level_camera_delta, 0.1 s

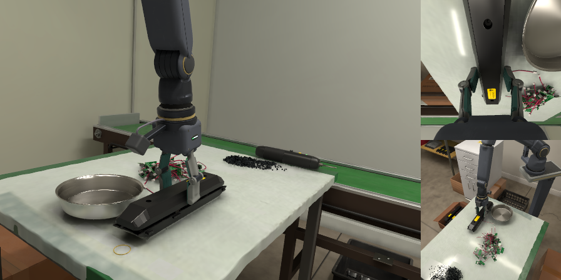R -40 218 549, 8 99 13, -86 0 51, 49. Camera 261, 2 21 98, 100 -8 0

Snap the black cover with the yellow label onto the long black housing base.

R501504500500500500491
